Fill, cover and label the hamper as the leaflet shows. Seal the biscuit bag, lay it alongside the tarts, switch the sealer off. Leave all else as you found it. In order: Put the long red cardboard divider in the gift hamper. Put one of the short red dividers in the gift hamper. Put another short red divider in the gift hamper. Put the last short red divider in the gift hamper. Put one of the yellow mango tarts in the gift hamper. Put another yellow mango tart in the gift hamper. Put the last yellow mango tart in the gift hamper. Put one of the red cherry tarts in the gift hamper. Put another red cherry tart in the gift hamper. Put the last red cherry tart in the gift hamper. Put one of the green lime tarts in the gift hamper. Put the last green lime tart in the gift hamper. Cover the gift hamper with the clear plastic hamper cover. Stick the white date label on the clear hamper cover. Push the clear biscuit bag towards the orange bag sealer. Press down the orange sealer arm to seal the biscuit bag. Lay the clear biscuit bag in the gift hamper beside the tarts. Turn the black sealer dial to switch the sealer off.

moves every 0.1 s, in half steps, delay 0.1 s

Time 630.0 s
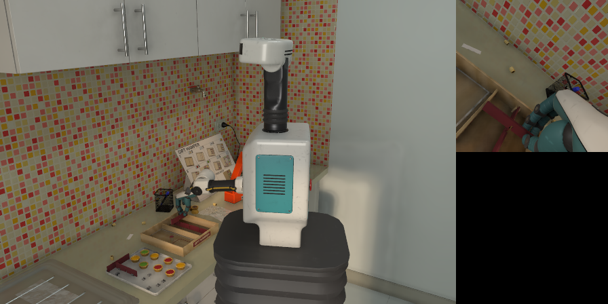C517 R448700665493600505415491552000t515540624i523554625m506552626r490543556l478542551e537639605

R502506501
R501508498
R501510496
R499510496
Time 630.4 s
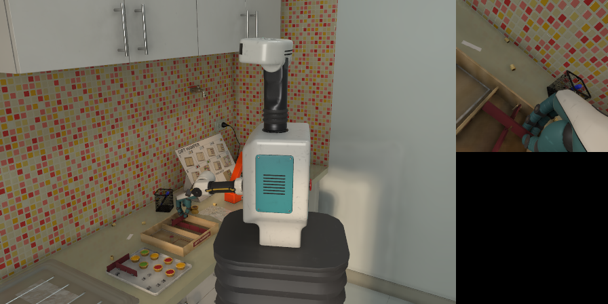C517 R448702665493600505415491552000t515540624i523554625m506552626r490543556l478542551e536639604

R499510496
R499508497
R501508498
R501508498
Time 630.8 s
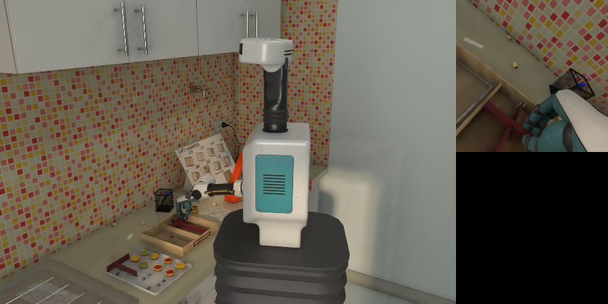C517 R448704665493600505415491552000t515540624i523554625m506552626r490543556l478542551e535641603

R501508498
R501508498
R501508496
hold
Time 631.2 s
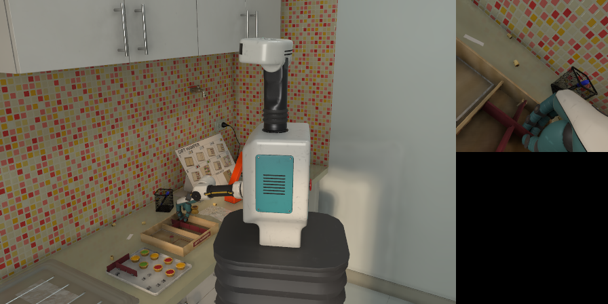C517 R448707665493600505415491552000t515540624i523554625m506552626r490543556l478542551e534642602

hold
R501498498t499510497
Rt500505498i500498499m500497498
Rt500499500i500501500m500501500
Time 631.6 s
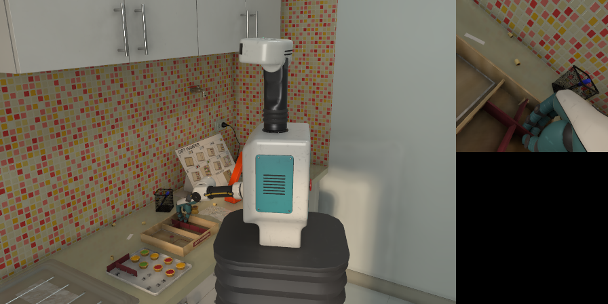C517 R448707665493600505415491552000t514539624i523553625m506552626r490543556l478542551e534642602

Rt500498500i500503500m500503500
Rt500496500i500504500m500504500
Rt500494500i500506500m500508500r500498502l500499502
Rt500496500m500506500r500499504l500499503
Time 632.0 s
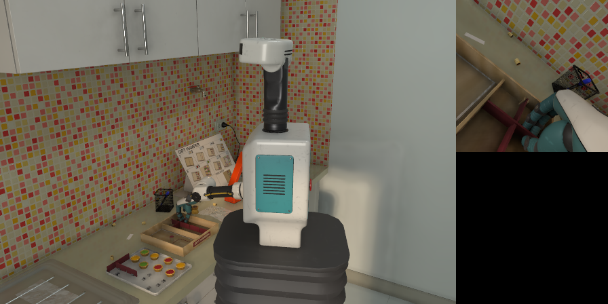C517 R448708665493600505415491552006t514536624i523557625m506556626r490543556l478542551e534642602

Rr500498507l501498506
Rl501499503
Rr500500504l501498503
Rr500500502l501499503
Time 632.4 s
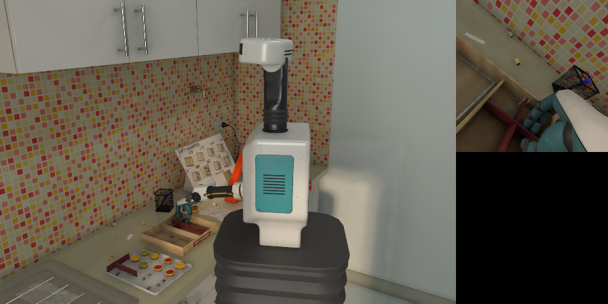C517 R448708665493600505415491552013t514533624i523561625m506561626r490541563l478540556e534642602

Rr500500502
Rr500500502l500500502
Rr500500502
R501490498t501501500m500499500r500499501
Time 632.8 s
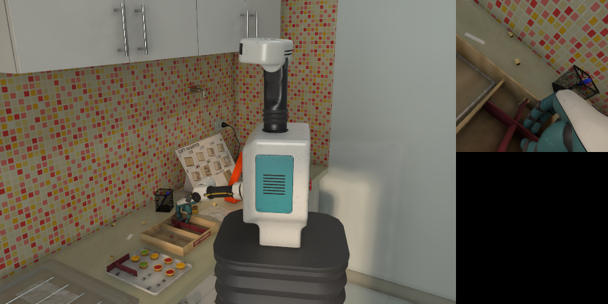C517 R448708665493600505415491552013t514533624i523561625m506561626r490541566l479539559e534642602

R501472498t501500500
R498452495500498500500
R493442485500492500500
R483444469500484500500
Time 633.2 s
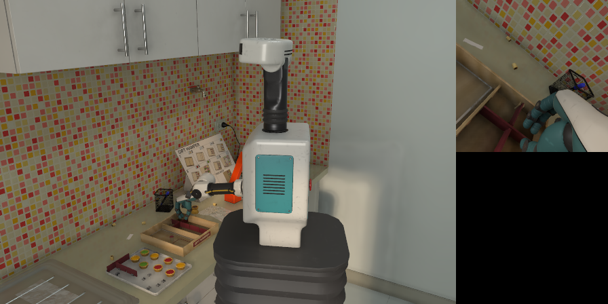C517 R447700664492600505414491550013t515533624i523561625m506560626r490540566l479539559e537639605

R467454442501470498500
R452464420501460498500
R442470406501454498500
R441474401498454499500
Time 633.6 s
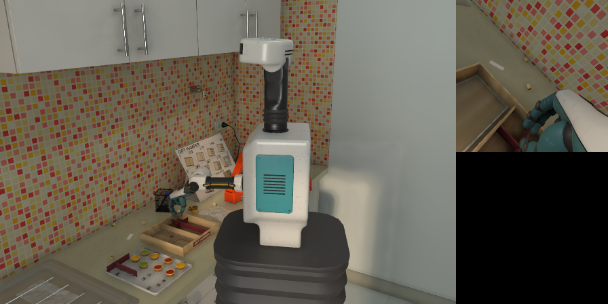C517 R439693651493600504404492528013t515533624i523561625m506560626r490540566l479539559e536639605

R441476401498454499500
R443480402498454499500
R442484399501454498500
R444488400501454498500
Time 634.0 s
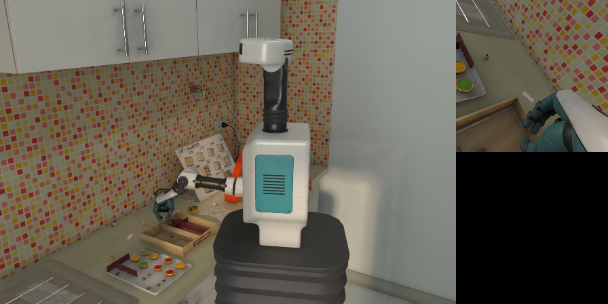C517 R426690629493600501401493492013t515533624i523561625m506560626r490540566l479539559e527644599

R444492398498454499500
R444494398498454499500
R447498397501454498500
R445500396501452498500
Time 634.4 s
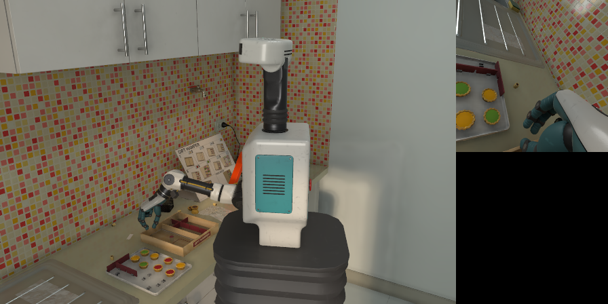C517 R416689611494600499406494465013t515533624i523561625m506560626r490540566l479539559e513648589

R447504397501452498500
R447504397500452500500
R449504398500454500500
R450502400499454497500
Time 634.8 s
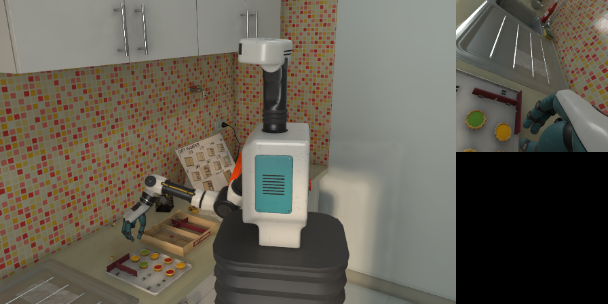C517 R405691591495600497423494436013t515533624i523561625m506560626r490540566l479539559e496648577

R452504407501454498500
R458508420500458500500
R475518449500472500500
R490526475500486500500
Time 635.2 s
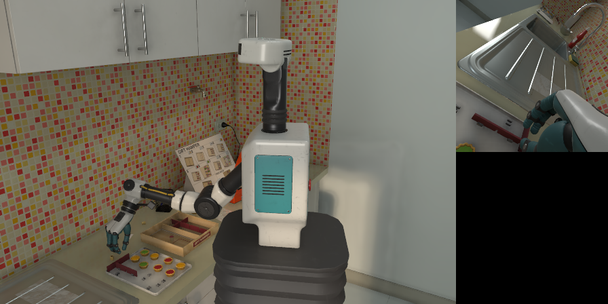C517 R397693575497600496443495418013t515533624i523561625m506560626r490540566l479539559e482641568

R500518494
hold
R503496499
hold
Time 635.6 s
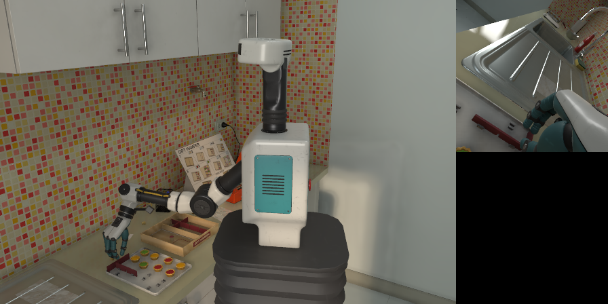C517 R397696575497600496445495417013t515533624i523561625m506560626r490540566l479539559e481641567

hold
R503506497
R503520497
R505532498
R503534497
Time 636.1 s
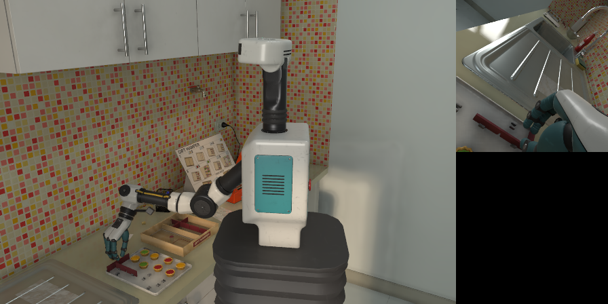C517 R397699574497600496445495417013t515533624i523561625m506560626r490540566l479539559e481640567

R503534497
R503532497
R503524499
hold
